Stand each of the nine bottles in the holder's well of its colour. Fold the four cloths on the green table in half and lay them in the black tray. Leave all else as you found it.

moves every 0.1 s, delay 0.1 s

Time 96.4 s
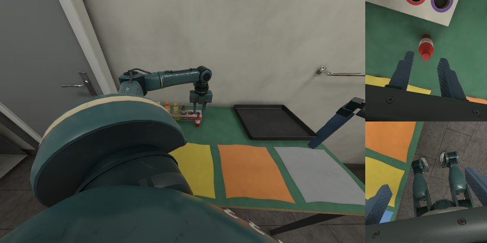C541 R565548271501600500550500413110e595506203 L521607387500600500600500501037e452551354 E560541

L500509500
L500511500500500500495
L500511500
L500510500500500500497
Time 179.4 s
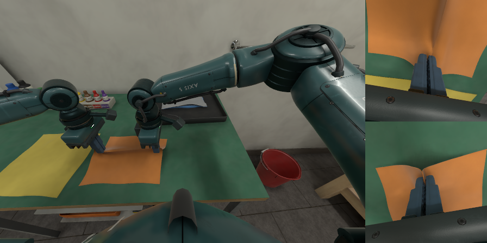C541 R474592312500600500503500400003e546517306 L426592313500600499503499400002e369539263 E500541

R501496500
hold
hold
hold
R501499500 L499498501
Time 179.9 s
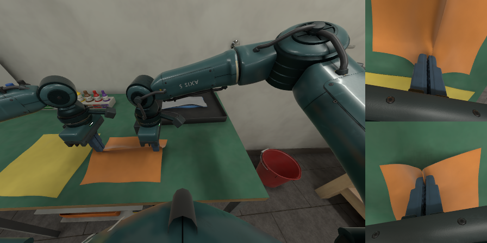C541 R474590312500600500503500400003e546517306 L426590312500600499503499400002e369538263 E500541

R500496500 L499496501
R500493501 L499492500
R501490501500501500500 L499488500501501501500
R501486500 L500484500
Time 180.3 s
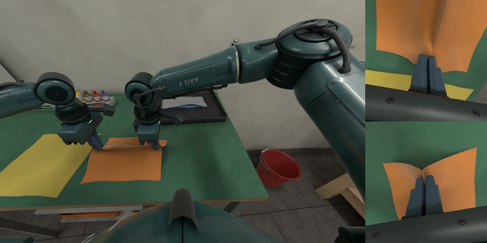C541 R474588312500600500503500400003e546516305 L426588313500600500503500400002e369538263 E500541

R500483500500501500500 L500480500500501500500e501490500
R500480500 L499477500e501489500
R500478500500501499500 L500475501500501500500
R501478501500502499500 L500475501500502501500
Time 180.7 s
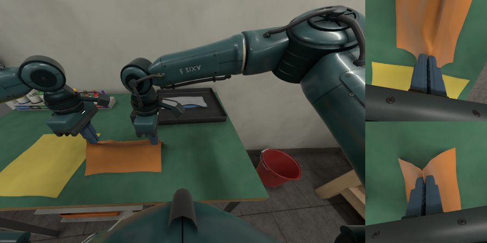C541 R474580312500600500501500400003e548513304 L426579313500600500502500400002e369534263 E500541

R501478501 L501475501
R502478503500501500500 L503475503500501500500
R504479504 L504476505
R507478507 L505477507500501500500
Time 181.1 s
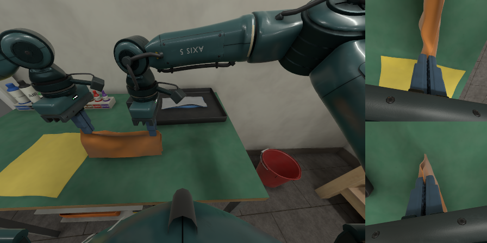C541 R474571313500600500499500400003e548509303 L427567314500600500499500400002e371531265 E500541

R509479510500501500500 L508478509
R511482512 L510481513501500501500
R513484515501500500500e508492496 L512483515
R514486518502499499500 L513486517502500500500
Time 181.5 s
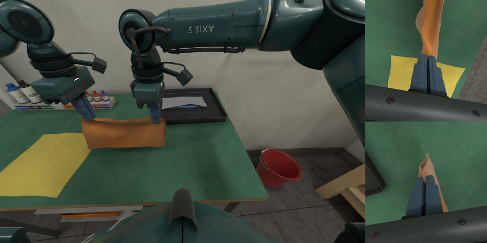C541 R478562317500600500499500400003e552506301 L430558318500600501499501400002e375527271 E500541

R515489519503500499500 L514490518503500500500
R516493521504500500500 L515494520504499500500
R517496523505499500500 L516496521505499501500e513492514
R518499525506499500500 L516498522506499501500e513492513
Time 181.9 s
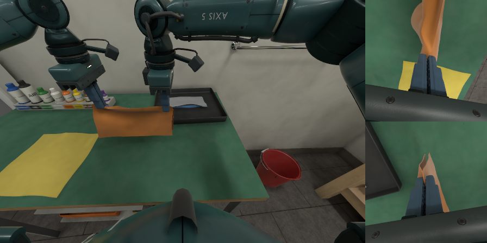C541 R485557326500600505500505400003e556504300 L437554326500600505499505400002e380524278 E500541

R518501525506499500500 L516500523506498500500e513495513
R518501525506499500500 L516501523506498500500e513495512
R518500525506499499500 L517502523506499500500e514497513
R518500525506499499500 L517501523507499501500
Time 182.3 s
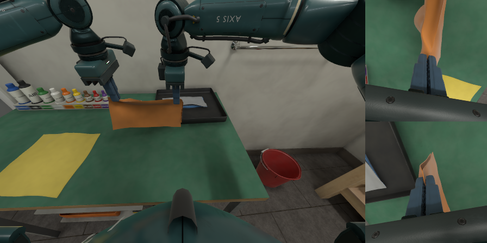C541 R492557337499599514501514401003e562505300 L445554336499599513501513401002e386521284 E500541

R518501526506499500500 L516501523507498501500
R518501526506499500500 L516501523506498500500
R518500525507499500500 L516502523506499500500
R518500525507499500500 L516501523507499501500
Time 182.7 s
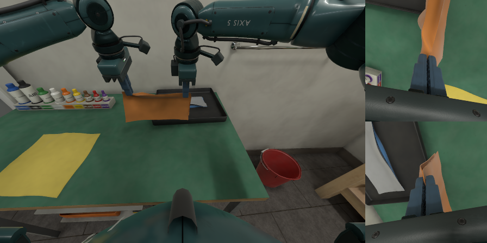C541 R499557348499598522503522403003e566506300 L452554346499598522503522403002e393520290 E500541

R518501525506499499500 L516501523507498501500
R518501525506499499500 L516501523506498500500
R518500526506498500500 L515501523506499501500
R518500526506499500500 L515501523507499501500e517496509
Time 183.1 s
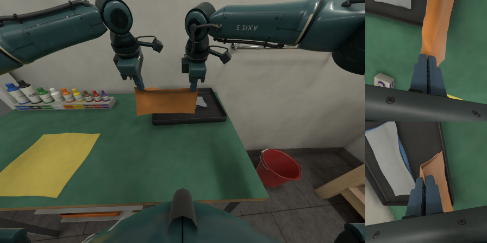C541 R507557359498595531505531405003e570508301 L460554356498595531505531405002e400519295 E500541

R518501525507499500500 L515501523507498501500
R517501525507499500500 L514501523507498500500
R516502525506499500500 L513503523506499500500
R513503525506500500500 L510504523506499501500
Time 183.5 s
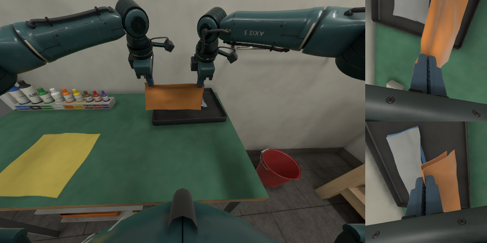C541 R514558370496592539507539408003e574510301 L467554365497592540507540409002e408519299 E500541

R511503524507500500500 L508504523507499501500
R510504523507500500500 L506505523507499501500
R508505523507500500500 L505506523507499501500
R507506524507501500500 L504507523507500501500
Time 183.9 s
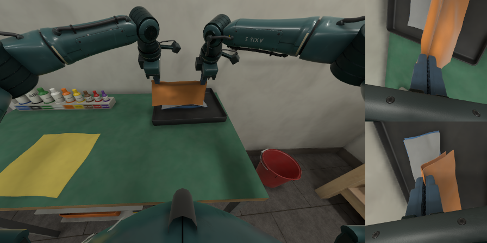C541 R518559381496588548507548412003e575513302 L471556375496588548507548413002e414520302 E500541

R506507523507501500500 L503508522507500501500
R506506522507500500500 L502508522507500501500e508503503
R506506522507500500500 L502507522507500501500
R506506521507500500500 L502505521507499501500
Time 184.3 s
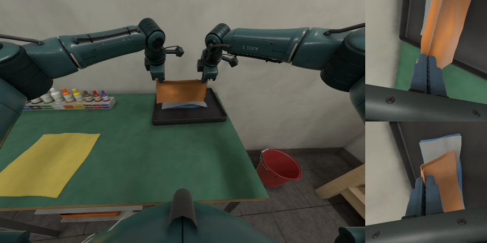C541 R520561390495583556507556417003e574516304 L474559385496583556506556418002e419522304 E500541

R505505519506500500500 L501506519506499501500
R505504516505501500500 L501505515505500501500
R504503513504501500500 L500504512504500501500
R503502509 L499503508503499501500
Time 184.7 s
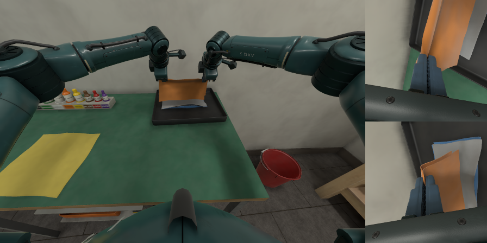C541 R522563398495578562506562422003e572520305 L475560392495578562506563422002e423524306 E500541

R502502505502500500500 L498503506502499501500
R502501503
hold
hold
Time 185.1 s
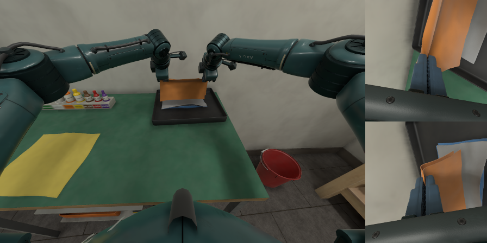C541 R522564400494577564507564424003e572521305 L476561394495576564506564424002e424525306 E500541

hold
R501500500
hold
hold
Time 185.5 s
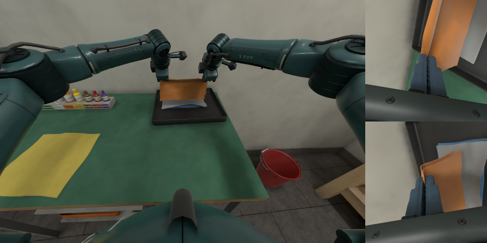C541 R522564400494577564507564424003e572521305 L476561394495576564506564424002e424525306 E500541

hold
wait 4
R501501500 L497502499
R501503498e499496500 L497503498
R501505496499501499500 L496506496499500500500
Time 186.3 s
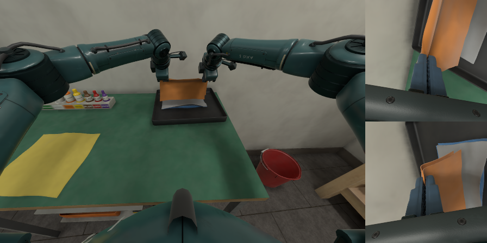C541 R522564400494577564507564424003e572521305 L476561394495576564506564424002e424525306 E500541

R501506494 L496508494
R502509492499501500500 L496510493498499500500
R503511491498501500500 L497511492
R502512490 L497512491498499501500
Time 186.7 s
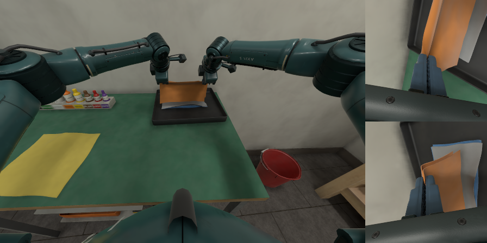C541 R522567397495577563506563423003e573520305 L476564391496578563506563423002e422526306 E500541

R501512490498501499500 L496513490498499501500
R502512490498501499500 L497513489498499500500
R503513489498501500500 L497514489497499500500
R503514488498501500500 L497514488
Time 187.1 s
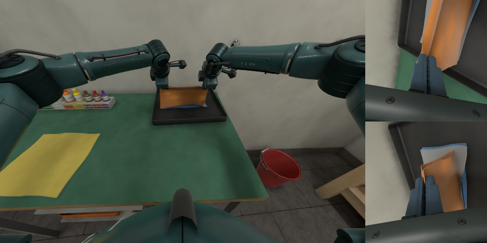C541 R523572393496579561507561421003e576520304 L476569387496579561507561421002e420528306 E500541

R502514488497501499500 L497514488498500501500e494501499
R502514488497501499500 L497514488498500501500e495500499
R503514488 L498514489497499500500
R503514488498501500500 L498515488497499500500
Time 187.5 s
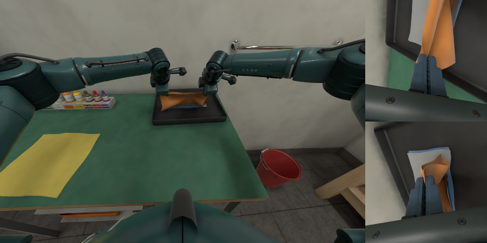C541 R523577388496581558507558419003e578521304 L476574382496581559506559419002e417529305 E500541

R502513488497501500500 L497514488
R502513489 L497513489498499501500
R502513489498500499500 L498513489497499501500
R502513489498500499500 L498513489
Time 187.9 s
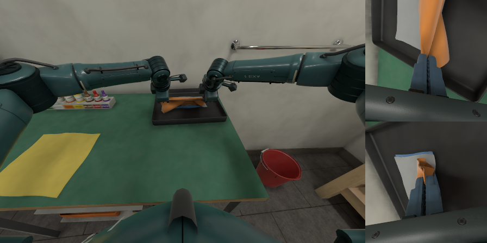C541 R523583383496583556506556417003e581522303 L477580377496583556507556418002e416531305 E500541

R502512489498501500500 L497513489498500500500
R502511489498501500500 L497512489498500500500
R502511489497501499500 L497512490498499501500
R502512489 L498512489498499501500
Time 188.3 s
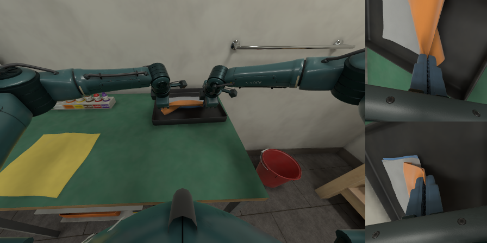C541 R524588378496584554507554416003e583523303 L477585372496584554507554416002e414533305 E500541

R502512489498501500500 L498513489497499500500
R502510491498500500500 L497512490
R502509492 L497510492498500501500
R502507494499501499500 L497507494
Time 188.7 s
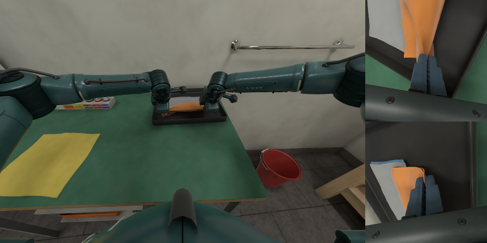C541 R524592374496586551507551414003e584524302 L477590368496586551507551414002e413535304 E500541

R502505496499501499500 L498505496
L497503498
hold
hold
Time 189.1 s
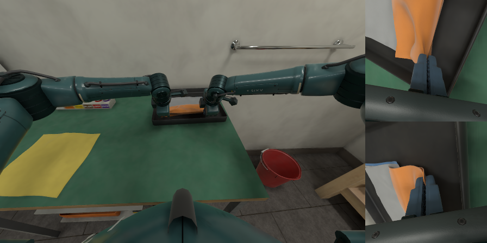C541 R524594372497586550507550414003e585525302 L477591366496586550507550414002e412535304 E500541

hold
hold
R502501497 L497501496
R502501494 L498502492
R502501493 L497503490
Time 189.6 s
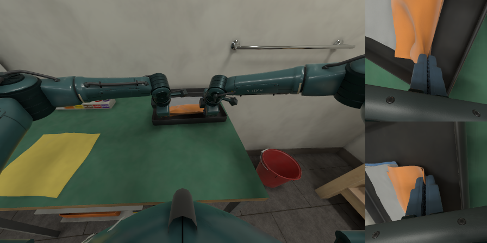C541 R524595371497586550507550414003e585525302 L477591366496586550507550414002e412535304 E500541

R502502492 L496504490e496496498
R503502493 L497504491e496497498
R503501495 L497503493
hold
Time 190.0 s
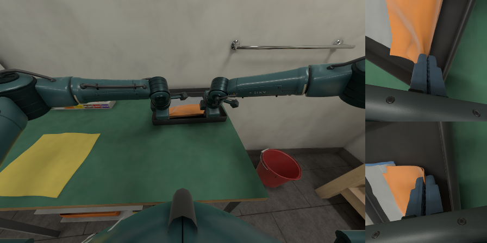C541 R524595368496586550507550414003e586524301 L477592362496586551507551414002e411534304 E500541

hold
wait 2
R502500500500501500512 L497501500499499501512
R501499500500501500516 L498500501499499501514
R500497498 L499497500
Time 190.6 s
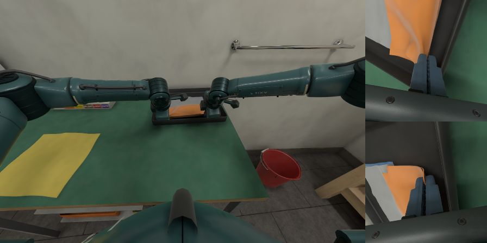C541 R525595368496586550507550414003e587524301 L477593361496587550507550414005e411535304 E500541

R498494495500500500508 L500492498500500500504
R500488491 L500487495
R501481488e505486493 L501482492
R501474486 L500476489
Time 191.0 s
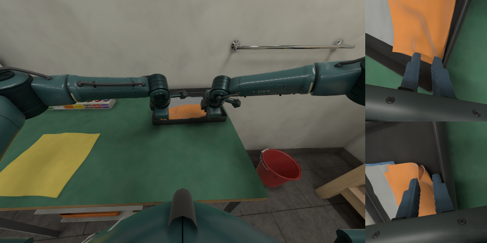C541 R525592366497586550506550414020e588522300 L477589360496587550507550414018e410533303 E500541

R502468484499500500504 L498471487500500500506
R506465483 L495470485
R510465484 L492470484
R512470485 L490475485e487485490
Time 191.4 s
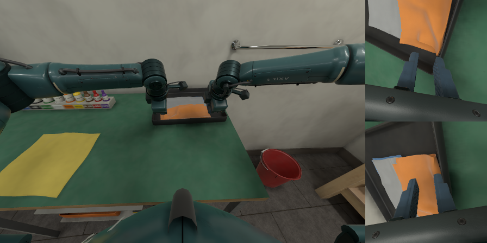C541 R527579359497587550507550414024e592515295 L476578355496587550507550414024e407527301 E500541

R511478487 L491481488
R507489493 L494491493
R502497498500500500503 L498498498500500500503
hold
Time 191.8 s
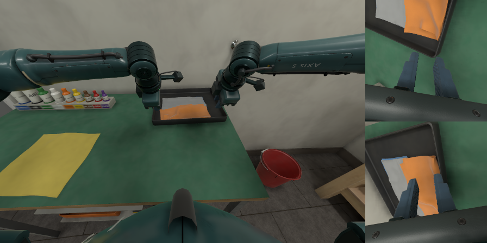C541 R531569354497587550507550414024e598511289 L472569349496587550507550414024e403523298 E500541

L500500500
hold
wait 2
B500501500
B500504500
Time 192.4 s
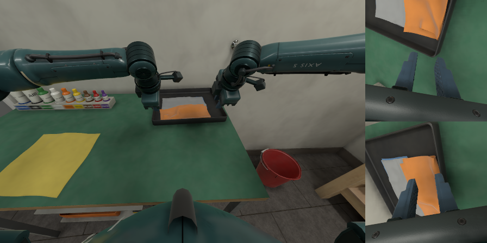C541 R531569353497587550507550414027e598511289 L472569349496587550507550414027e403523297 E500541

B499508500
B499512500
B499516501
B498520501
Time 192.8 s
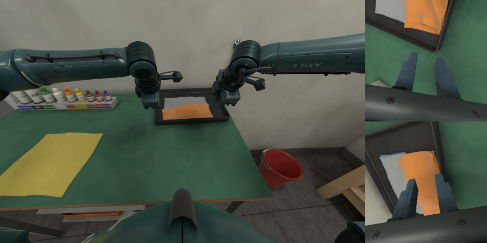C541 R531569353497586550507550414027e599511289 L472569349496586550507550414027e404523298 E500541

B498524500
B498527500
B498530501
B497532501
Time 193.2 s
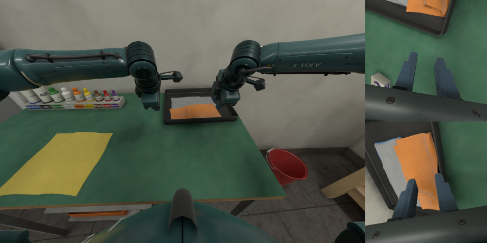C541 R531569353497587550507550414027e600511289 L472569349496587550507550414027e404523298 E500541

B497534501
B497535501
B497537501
B497538501
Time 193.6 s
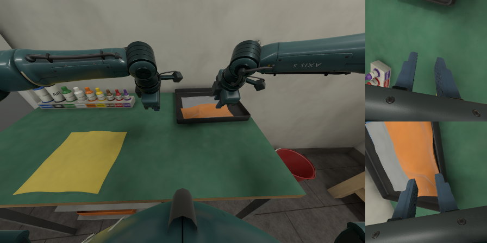C541 R531569353497587550507550414027e600511289 L472569349496587550507550414027e405523298 E500541

B497538501
B497537501
B497536500
B497535500
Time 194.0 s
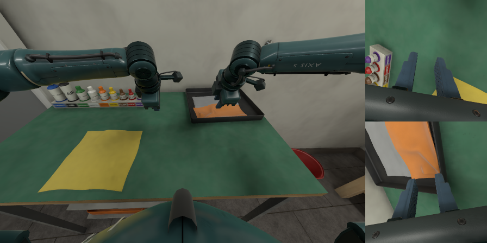C541 R531569353497587550507550414027e600511289 L472569349496587550507550414027e405523298 E500541

B498533501
B498531501
B498528501
B498526501
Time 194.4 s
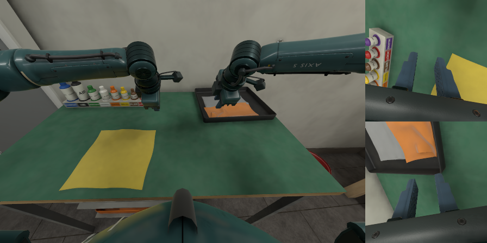C541 R531569353497587550507550414027e600511289 L472569349496587550507550414027e405523297 E500541

B498523501
B498519500
B498514500
B499510500
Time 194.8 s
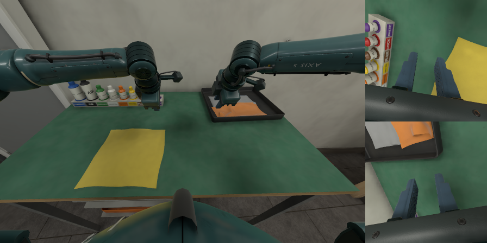C541 R531569353497587550507550414027e599511289 L472569349496587550507550414027e404523298 E500541

B500507500
hold
hold
hold
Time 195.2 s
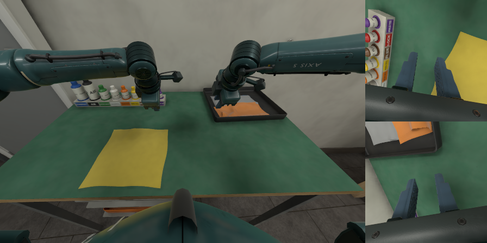C541 R531569353497587550507550414027e598511289 L472569349496587550507550414027e403523297 E500541

hold
hold
R497501498499500500500 L498501498499500500500
R494502496498500500503 L495502496498500500503
R488504492497500500500 L490504493497500500500
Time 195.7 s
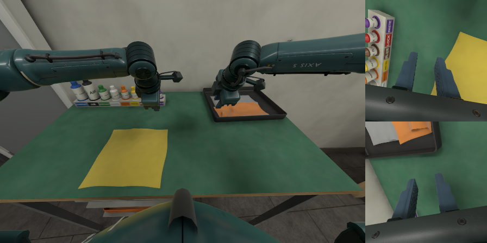C541 R531569353497587550507550413027e598511290 L472569349496587549507550413027e403523297 E500541

R483506489495501500500 L486506491495501500503
R476508485493501500500 L482508487493501499500
R472509482492501500506 L478510484492501499504
R470510480492501500500 L475511483491501500500
